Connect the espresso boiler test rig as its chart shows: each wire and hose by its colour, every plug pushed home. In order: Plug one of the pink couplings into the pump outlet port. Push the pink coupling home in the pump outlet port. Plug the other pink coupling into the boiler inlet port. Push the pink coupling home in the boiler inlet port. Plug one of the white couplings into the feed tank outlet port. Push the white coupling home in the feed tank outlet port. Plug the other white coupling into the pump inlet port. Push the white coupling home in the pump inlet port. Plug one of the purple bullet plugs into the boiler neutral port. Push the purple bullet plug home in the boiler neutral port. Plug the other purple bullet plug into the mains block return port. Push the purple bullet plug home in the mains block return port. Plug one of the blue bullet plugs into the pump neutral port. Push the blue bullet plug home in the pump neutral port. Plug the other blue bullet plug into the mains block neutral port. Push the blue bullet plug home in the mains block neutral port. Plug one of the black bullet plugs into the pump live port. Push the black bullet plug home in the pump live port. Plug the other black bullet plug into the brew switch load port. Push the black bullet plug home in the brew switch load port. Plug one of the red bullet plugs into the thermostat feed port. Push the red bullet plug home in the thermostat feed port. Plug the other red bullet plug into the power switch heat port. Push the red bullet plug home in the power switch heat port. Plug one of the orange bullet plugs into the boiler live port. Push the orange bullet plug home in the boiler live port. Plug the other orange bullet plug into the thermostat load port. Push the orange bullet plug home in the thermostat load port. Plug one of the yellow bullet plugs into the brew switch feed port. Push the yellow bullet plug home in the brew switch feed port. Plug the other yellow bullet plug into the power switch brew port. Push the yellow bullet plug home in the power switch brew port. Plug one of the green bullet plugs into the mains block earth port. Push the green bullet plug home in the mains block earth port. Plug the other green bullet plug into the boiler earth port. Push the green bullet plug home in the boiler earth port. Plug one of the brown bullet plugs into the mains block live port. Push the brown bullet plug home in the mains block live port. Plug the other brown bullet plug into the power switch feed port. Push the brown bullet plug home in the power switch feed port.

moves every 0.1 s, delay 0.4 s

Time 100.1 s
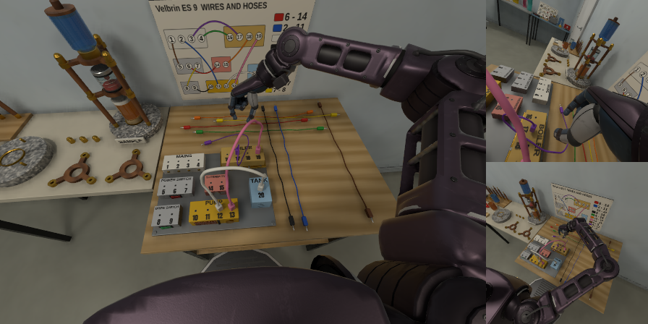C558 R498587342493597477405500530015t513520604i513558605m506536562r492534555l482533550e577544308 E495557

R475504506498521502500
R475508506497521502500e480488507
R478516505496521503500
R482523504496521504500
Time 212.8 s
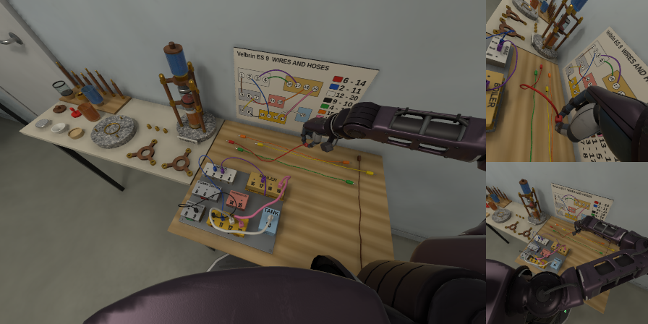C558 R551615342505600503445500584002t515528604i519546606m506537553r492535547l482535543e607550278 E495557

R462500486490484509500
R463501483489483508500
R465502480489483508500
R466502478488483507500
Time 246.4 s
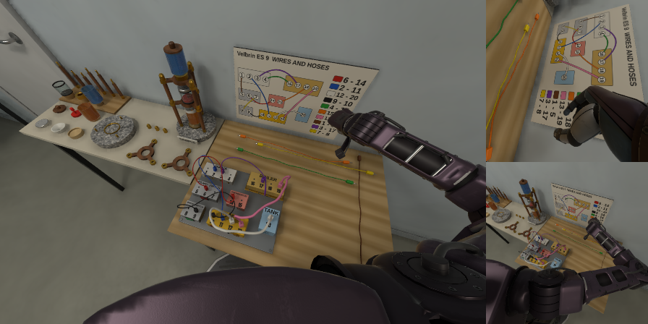C558 R584616356557576531453500588016t513520604i513559606m505536562r492534555l482532550e608572268 E495557

R523542497501519495500
R522540497501518495500
R519536497500516495500
R514531498500513496500
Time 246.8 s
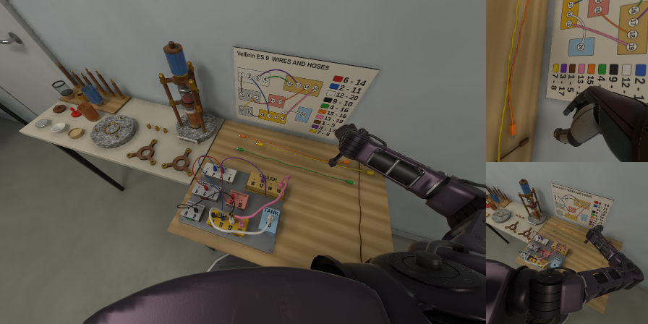C558 R597632354569571515478500597016t513520604i513559606m505536562r492534555l482532550e606579268 E495557

R509526499500509498500
R504519500500505499500
R501510500
hold
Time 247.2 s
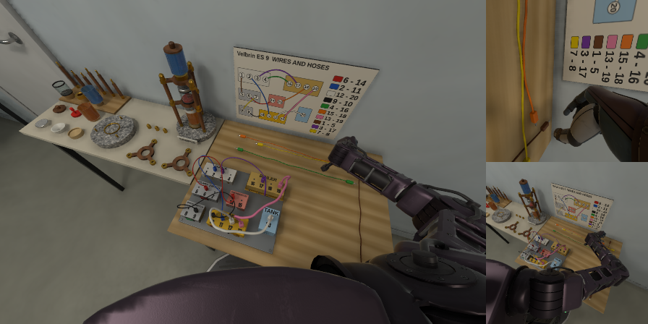C558 R606646352575566499500500600016t513520604i513559606m505536562r492534555l482532550e599589271 E495557

R499500499
hold
Rt500501500i500499500
R498503500
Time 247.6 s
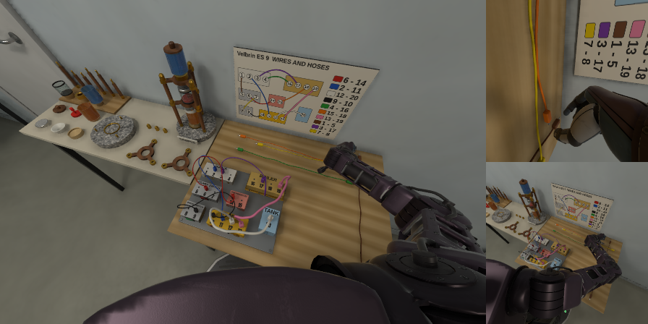C558 R608653352575565495507500600016t513520604i513559606m505536562r492534555l482532550e594595273 E495557

R498508501500501500500
R498512501
R498513501500502500500
R498512500
R499510499
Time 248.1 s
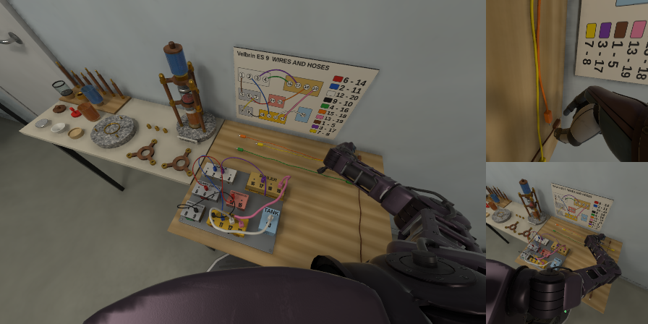C558 R608654352575565495507500600015t513520604i513558606m505536562r492534555l482532550e594595273 E495557

R500506499
hold
hold
hold
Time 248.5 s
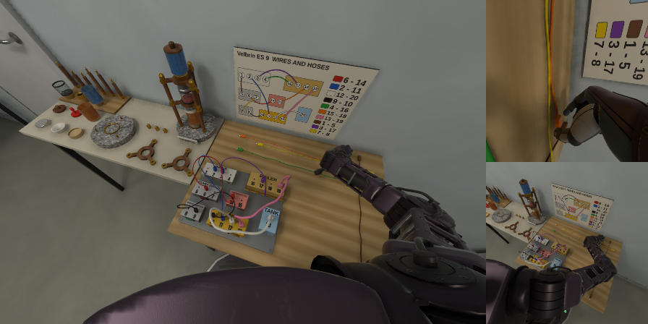C558 R607659352575566493509500600014t513520604i513558606m505536562r492534555l482532550e591598275 E495557

Rt500505500i500494500
hold
Ri500493499
R499500500t500504500i501493500
Rt500504500i501494500
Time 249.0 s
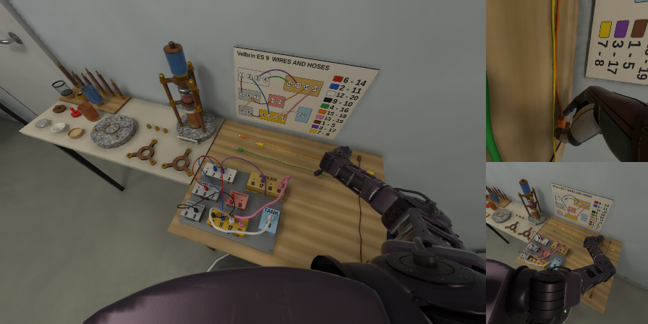C558 R607660352575566493509500600014t513521604i513558606m505536562r492534555l482532550e590598275 E495557

Rt500504500i501495500
Rt500502500i500496499
Rt500507498i501491497m500500499r500500499l500501499
Rt501513495i502486494m500500497r500500497l500500498
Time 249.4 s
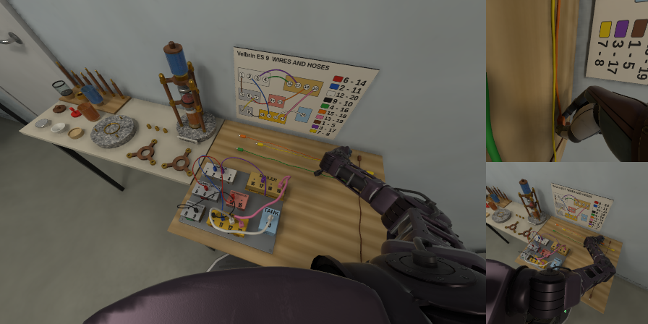C558 R607660352575566493509500600004t513526604i513550606m505536562r492534555l482532550e590598275 E495557

Rt502515494i503485493
R499499499t502516495i503484494m500500497l501500498
Rt502516495m500500497r500500498l501501498
Rr500500498
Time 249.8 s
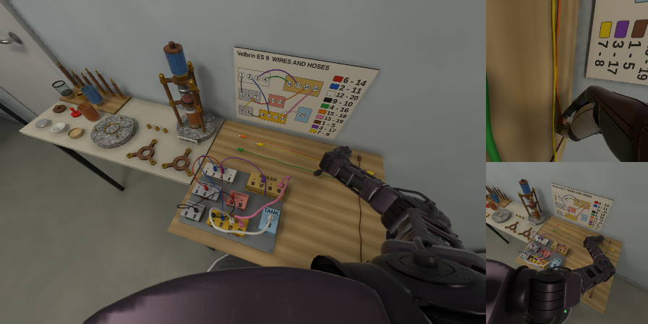C558 R607660352575566493509500600003t513527605i513547606m505536562r492534555l482533549e590599275 E495557

Ri500484493m500500497r500500498l500500498
hold
Rt504515495m500500497r500500498l500500498
hold
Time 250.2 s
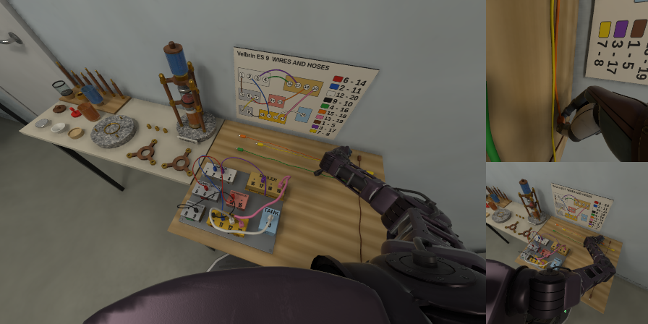C558 R607660353575565493509500600001t512528604i516547606m505537558r492534552l483533547e590598275 E495557

hold
R498491499m500501498r500501498l500501499
R496482499
R491471498500496504500
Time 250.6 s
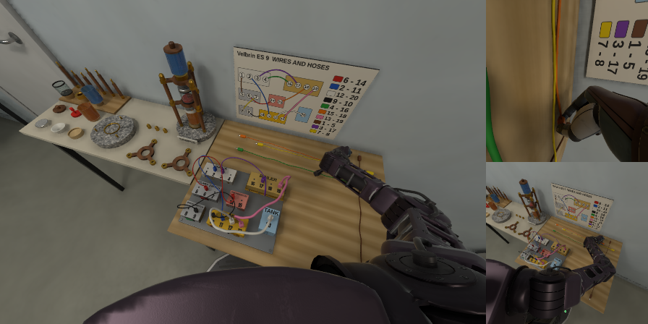C558 R607660352575566493509500600002t513528604i513547606m505537555r492534550l482533545e590599275 E495557

R486466497500491508500e526475489
R482462495500487512500
R480461495500486514500
R478459495499486515500
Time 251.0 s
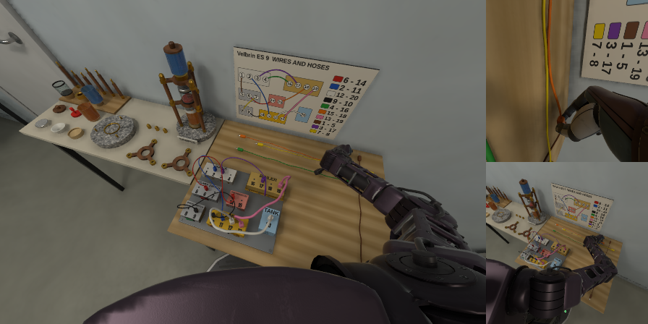C558 R606656352575566493509500600002t514528604i514547606m505538553r492535548l482534543e591597274 E495557

R477458495498486514500t501515495r499501499l500501499
R477459495497485514500
R477460495497485515500
R476460496496485515500
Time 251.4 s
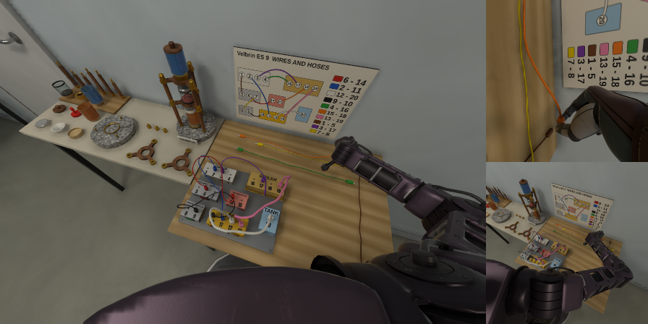C558 R599642351564577505492500600002t514528604i514547606m505538553r492535548l482534543e601587270 E495557

R475460496496485514500
R473461496495485514500
R472463496494486514500
R470465496493486514500
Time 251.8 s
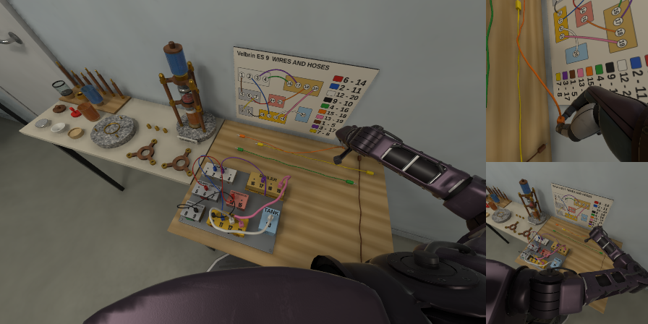C558 R590627350547587513473500596002t513528604i514547606m505538553r491536547l482535542e609575265 E495557

R468467496493485513500
R465470495492485513500
R462474495492485513500
R460479495491485512500
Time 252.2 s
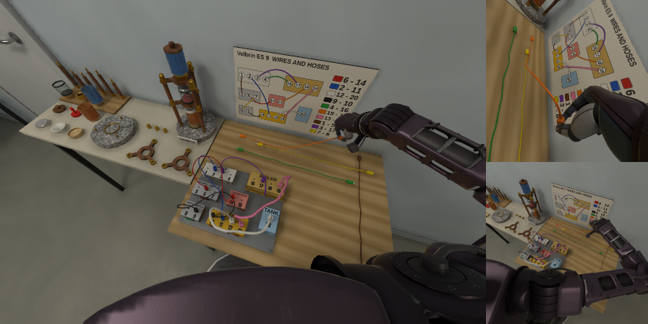C558 R580613348528595513455501589002t513528604i514547606m505538553r491536547l482535542e611566264 E495557

R457484495490485512500
R456490495490485511500
R456494495490485511500
R455498493489485510500e483510526
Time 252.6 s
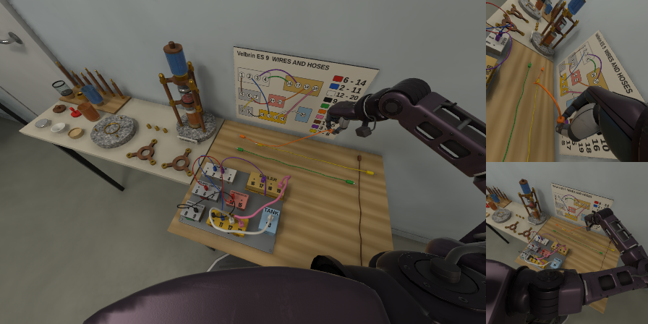C558 R566603346510599508439500579002t513528604i514547606m505538553r491536547l482535542e610565267 E495557

R455499492488485509500e483503527
R456500489488486508500e485498524
R458500486488486508500e486496521
R466504478488486507500e490498514
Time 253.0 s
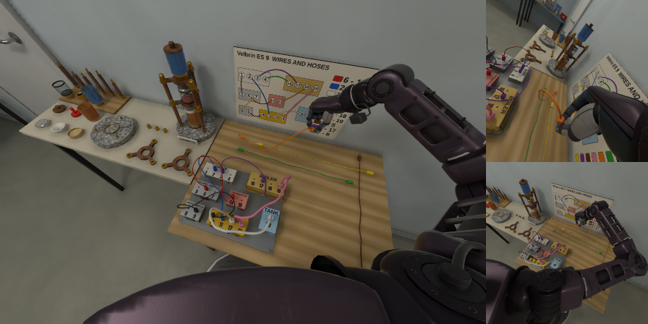C558 R550599343496600495424500565002t513528604i514547606m505538553r491536547l482535542e605570276 E495557

R474510472487485507500e495499507
R484522471487485506500e496504504
R489532476486486506500e494508504
R493540482486486505500e489511508
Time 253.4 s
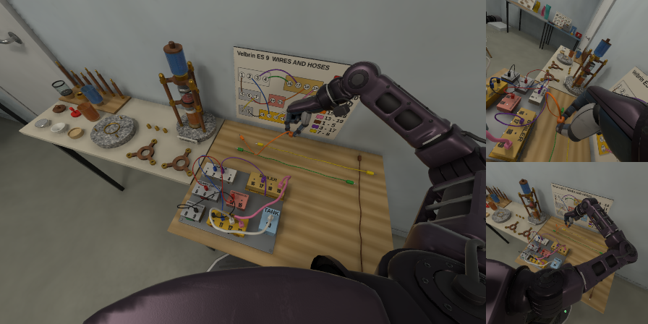C558 R535599339488597479414501551002t513528604i514547606m505538553r491536547l482535542e599570286 E495557

R493543485486486504500e485510512
R494542488487486503500e482509515
R495540490487487502500e479509517
R496536491489488502500e477509518
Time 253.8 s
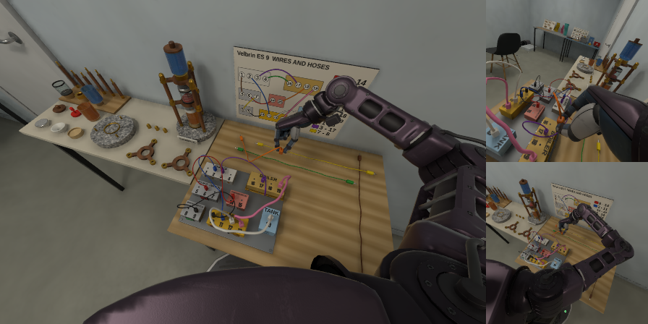C558 R527608328487590458405500531002t513528604i514547606m505538553r491536547l482535542e596571289 E495557

R496532493491489501500e477508516
R497527495494493500500e481506513
R498521497e488503509
R500512498
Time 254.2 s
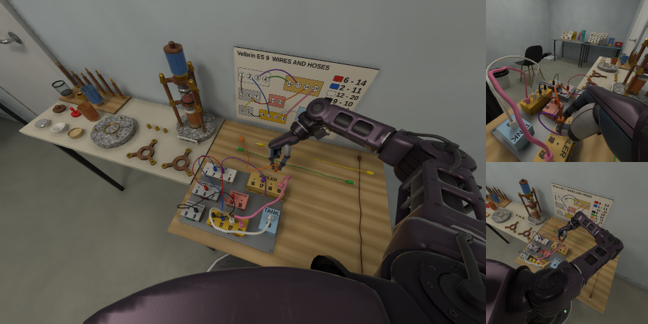C558 R526624323492580440401500514002t513528604i514547606m505538553r491536547l482535542e590575294 E495557

R500505499
hold
hold
hold
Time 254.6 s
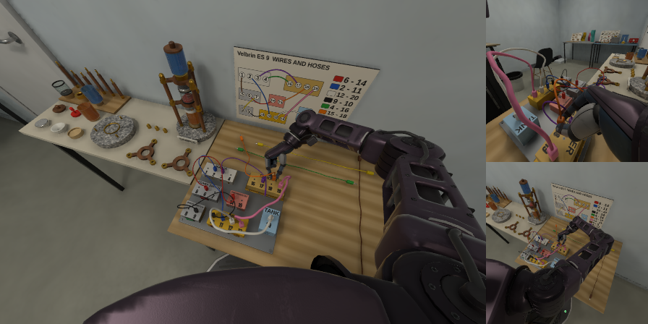C558 R525633321497575434400500505002t513528604i514547606m505538553r491536547l482535542e582578299 E495557

R498504500500499500500
R497508501499499500500e492502505
R497510501e492501505
R498508501e495499503
R499506500e498500500
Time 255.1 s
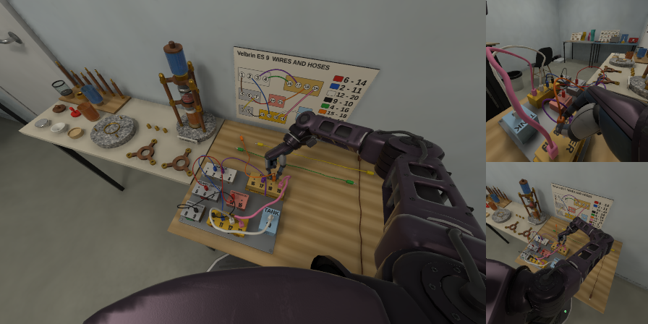C558 R525635321497575434400500505002t513528604i514547606m505538553r491536547l482535542e582578299 E495557

R499504499e499501499
R499503499e499501500
R499503499
R499503499
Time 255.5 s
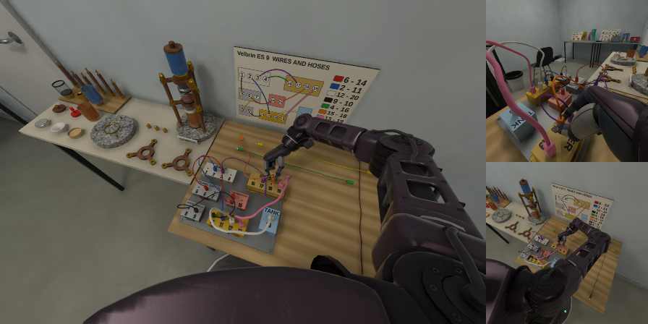C558 R525638322497575434400500505002t513528604i514547606m505538553r491536547l482535542e580578301 E495557

R500503499
hold
hold
hold
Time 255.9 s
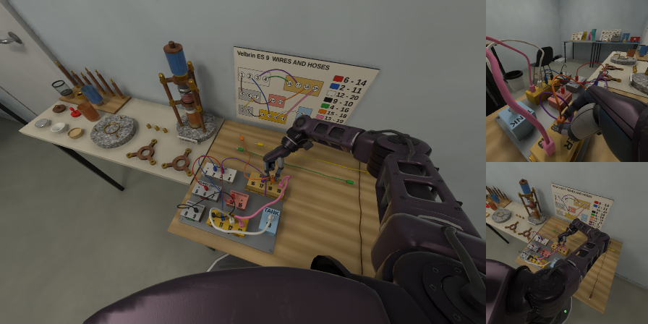C558 R524640322497575434400500505002t513528604i514547606m505538553r491536547l482535542e579579301 E495557

R499501499t502518493i503483492r500501500
R499502499t502519493
R500503499i503482492
R500504499t502518493
R500505499
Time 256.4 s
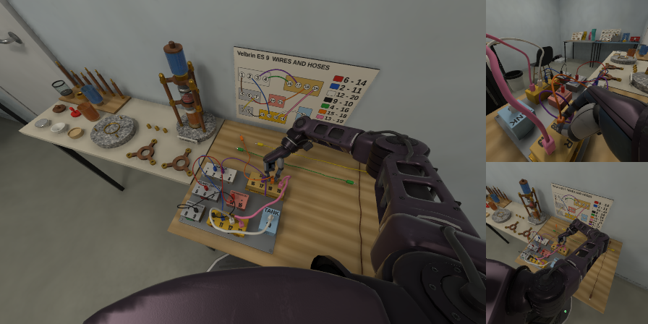C558 R525640322497575434400500505002t513528604i514547606m505538553r491536547l482535542e578579301 E495557

R500505499
R500505498
hold
hold
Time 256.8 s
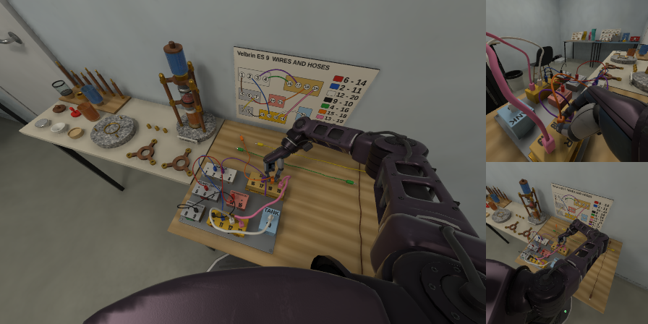C558 R525641322497575434400500505002t513528604i514547606m505538553r491536547l482535542e578580301 E495557

hold
R500501499t501513496i502487495
R500500499t500504499i500496499
R500500498t500499500i500501500
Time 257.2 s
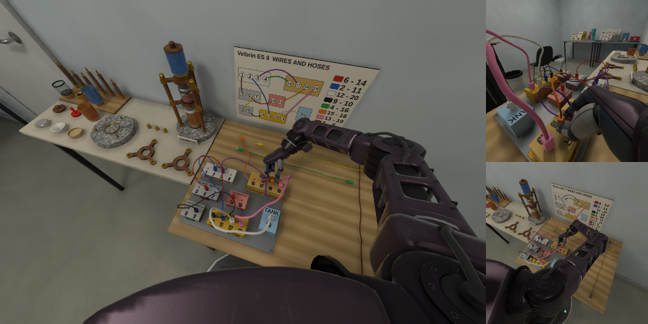C558 R525642322497575434400500505002t514528604i513547606m505538553r491536547l482535542e578580301 E495557

R500499498t500497500i500503500
R500498498t500496500i499504500
R500497498
R499492498t500499500i499503500
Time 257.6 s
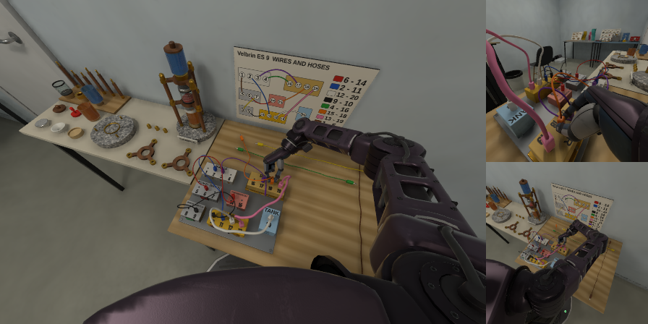C558 R525642322497575434400500505002t513528604i513547606m505538553r491536547l482535542e578580301 E495557

R498487499t500505500i501495500m500499510r500497509l501497508
R498486499t499505500i501492499
R498489499t499505500i501492499
R499493499t500504500i501493499
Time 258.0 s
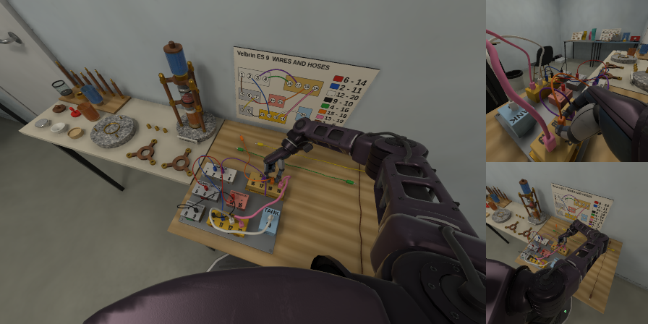C558 R525642321497575434400500505007t513525604i513551606m505538553r491536547l482535542e578580301 E495557

Rt500504500
Rt500504500i501495499
R499500499t500506500i501494498
R499502499t500506499
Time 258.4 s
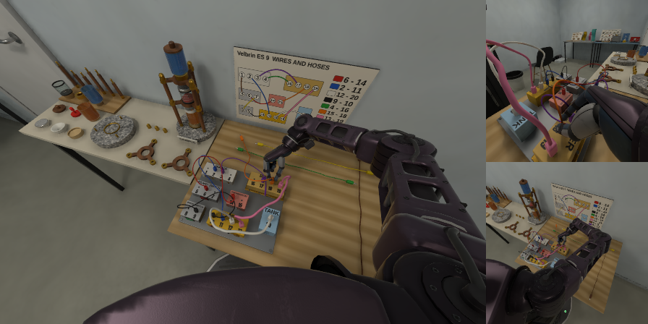C558 R525637321497575434400500505000t513529604i514546605m506536562r491533555l482532550e580578301 E495557

R499504499t500507499
R500505499t500507498i501493498r500500499l500501499
R500506499t501514495i502485494m500500498r500500498l500500498
R501508499t502521490i504477489m500500497r500500497
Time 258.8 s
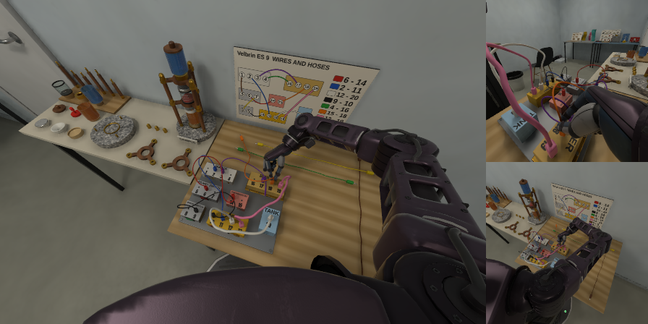C558 R525637321497575434400500505000t513531605i514543606m505537562r491533556l482532550e581578300 E495557

R501508499t501522490i502477488l501500498
R500507498m500500497r500500498l501501498
R500508498t500520491m500500497r500500498
R501510499r500500498l500500498
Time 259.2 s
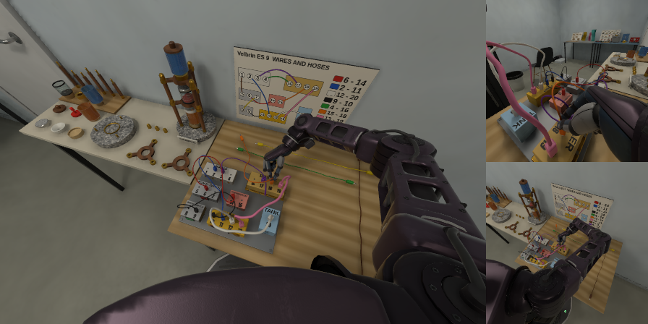C558 R525638322497575434400500505000t514534605i516543606m505537562r491533555l482533549e580578301 E495557

R501512499m500500497r500500498l500500498
Rr500500498
Rm500500498r500500498l500500498
Rm500500498r500501498l500501498
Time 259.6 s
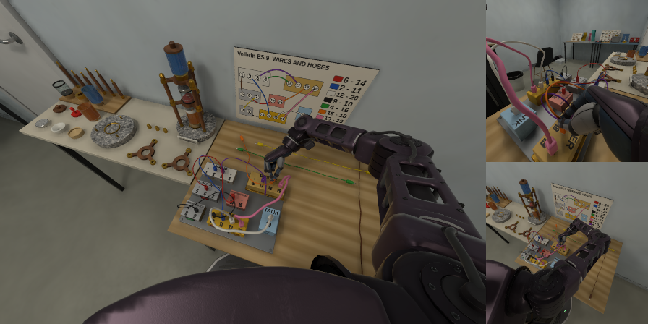C558 R525639322497575434400500505000t514535604i515542605m506537558r491533552l483533547e580579301 E495557

hold
Rm500501498r500501499
R500505498r500501499l500501499
R498502499
R497499499t501517492i503481491m500500501
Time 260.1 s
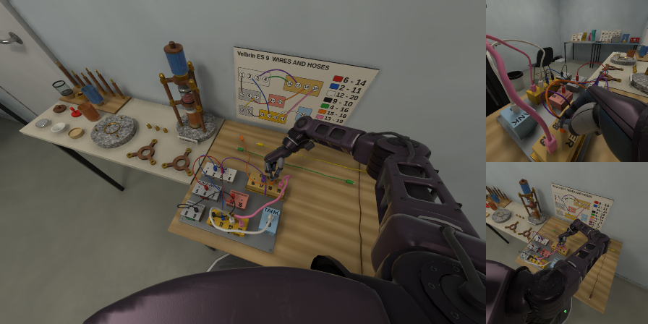C558 R525640322497575434400500505000t514535604i515542605m506537554r492534549l482534544e579580301 E495557

R497498499t500507496i501493496m500499504r500500503l500500501
R497497499t499494500i499506500m500499507r500499507l501498505
R498496499t499490500i498511500m500501506r500499506l500499504
R498495499t500490501i498513501m500500505l500499503
R499494499i498511500m500500502r500500502
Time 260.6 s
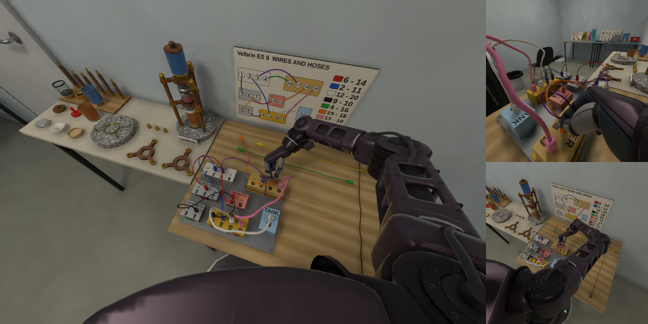C558 R525639322497575434400500505000t514535604i515542605m506538553r492535548l482535543e579579301 E495557

R500494502t500498500i499504500m500500501l500500501
R500491508i500501500m500500501l500500501e497492505
R499487513503500500500t500496500i500504500l500500501
R499485515507500500500l501499502
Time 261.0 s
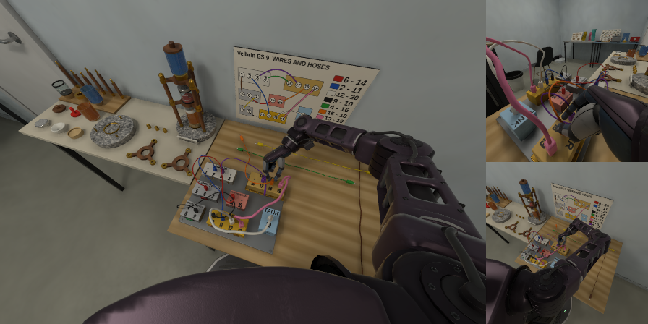C558 R525638321497575434400500505005t512527604i513551605m506538560r492534554l482533547e580579300 E495557

R500483514512500499500i500503500
R500481511516500499500t500498500
R500478508518500499500
R500477505519500499500
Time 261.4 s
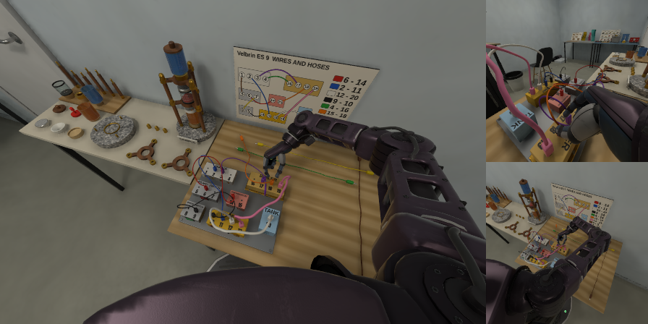C558 R525635324497575434400500505010t513524604i513556605m506537562r492534555l482533548e579576302 E495557

R500477503519500499500
R499477502519500499500
R499477502518500499500
R499478501518500499500
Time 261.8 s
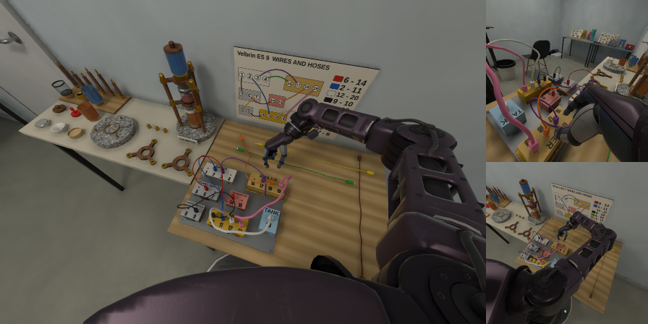C558 R525629329498586450400500505015t513521604i513559605m506537562r492534555l482532550e584571301 E495557

R500479503515500500500
R501481507508500500500e506489496
R503481513e499488503
R504478517
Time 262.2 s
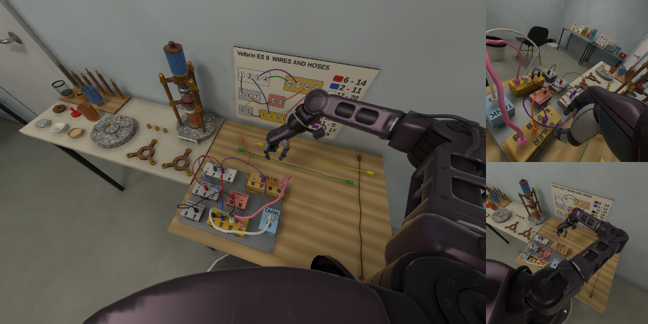C558 R525620332499596473400501505015t513520604i513559605m506537562r492534555l482532550e591564297 E495557

R505476519
R505476518
R505478516
R504482513
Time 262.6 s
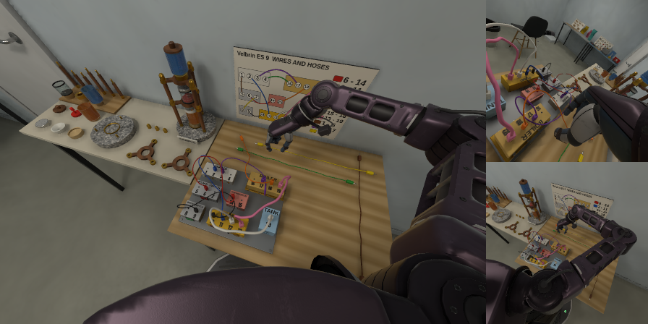C558 R526613335500599486400500505015t513520604i513559605m506537562r492534555l482532550e594560295 E495557

R502488508
R500494503
hold
hold
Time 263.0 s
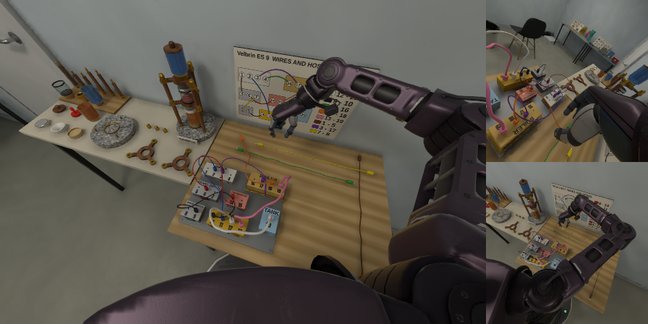C558 R528605341500599485400500505015t513520604i513559605m506537562r492534555l482532550e591556298 E495557

hold
R499502499
R499508499e501508499
R499517499e501517499
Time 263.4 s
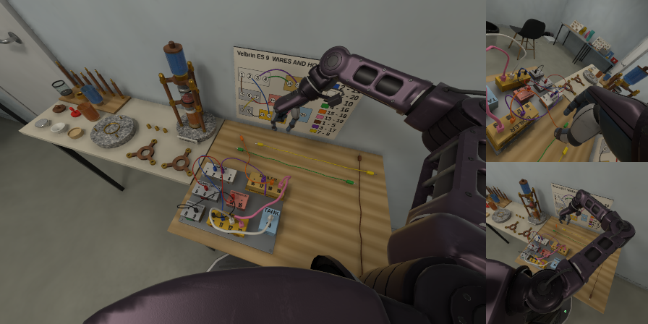C558 R529601344500599485400500505015t513520604i513559605m506537562r492534555l482532550e590555299 E495557

R499525499e501525499
R500529500e501528499
R499529500e501528499
R499526499e500527500
R499519499e501522499
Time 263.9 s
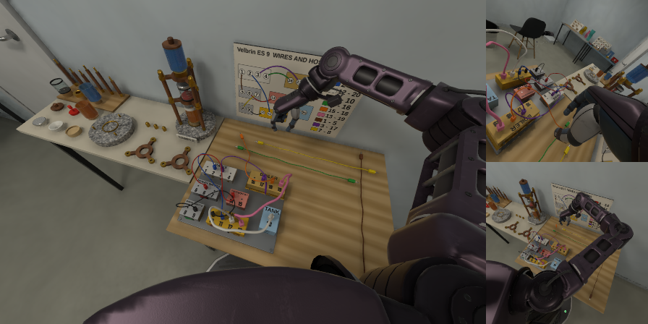C558 R529601344500599485400500505015t513520604i513559605m506537562r492534555l482532550e590554299 E495557

R499510499
R499502499
hold
hold
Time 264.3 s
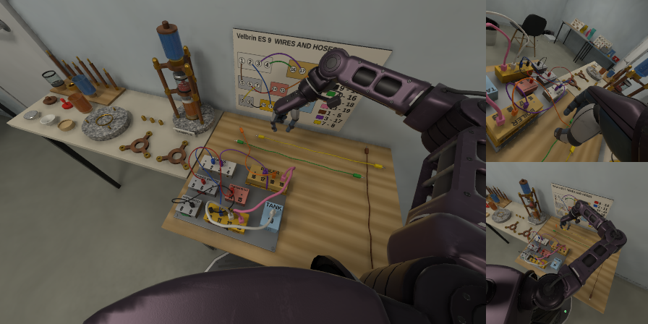C558 R529602344500599485400500505015t513520604i513559605m506537562r492534555l482532550e590556299 E495557

hold
R494500505508500500500t500499500
R487500512516500499500
R483499516521499499500
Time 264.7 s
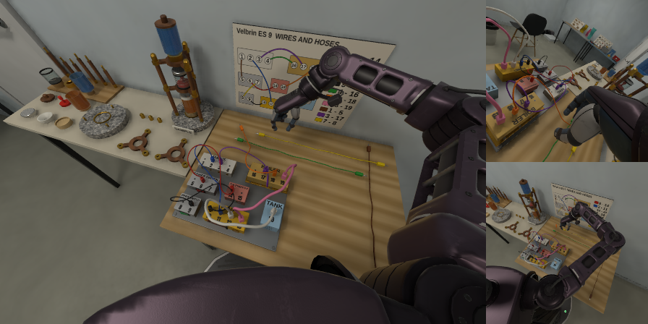C558 R529601344500599485400500505015t513520604i513559605m506537562r492534555l482532550e590555299 E495557

R481499518522498499500
R481500519521498499500
R481502520521498499500
R481505520521497500500
